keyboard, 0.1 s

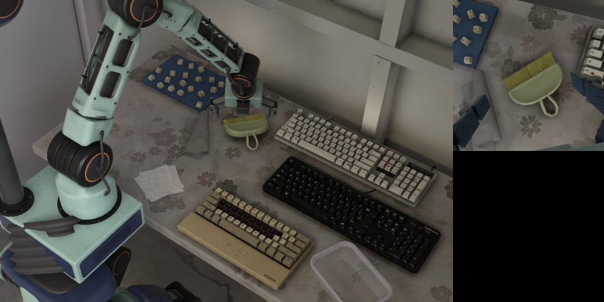R 51 1259 1388, 2 91 42, 100 1 -6, 138. Base. Camera 1332, 0 71 70, 100 0 0

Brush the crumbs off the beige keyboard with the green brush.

> d4 f4 s2 i2 q4
